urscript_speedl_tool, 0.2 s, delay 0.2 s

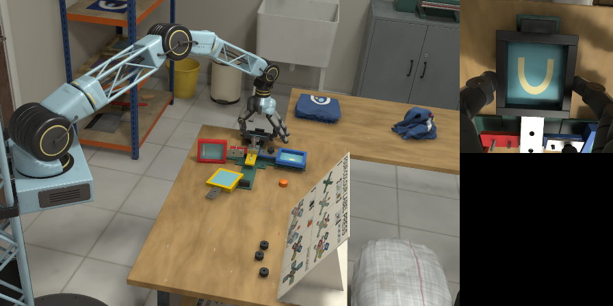R 189 1072 1928, 0 100 0, 98 0 -17, 93, tips 0 -61 176, 30 114 166, 0 55 178, -30 114 166. Base. Camera 1117, 4 52 85, 100 -7 0

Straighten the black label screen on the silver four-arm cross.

speedl(in_tool([-0.001, 0.002, -0.016, 0.00, 0.00, 0.00]), a=5)
rq_move(125)
set_thumb([0.000, -0.001, -0.003])
set_index([0.000, -0.014, 0.007])
set_middle([0.000, -0.001, -0.005])
set_ring([0.000, -0.015, 0.010])
set_base([0.000, 0.000, 0.00])
